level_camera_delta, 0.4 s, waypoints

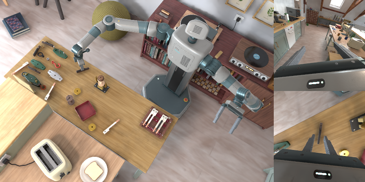R -320 1875 1067, 0 100 0, 41 0 -91, 40. L 686 1495 449, -51 32 -80, -85 -35 40, 128. Base. Camera 1945, 8 91 41, 100 -8 0

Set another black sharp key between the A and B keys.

R501537500499499500490 L500500500 B500500500
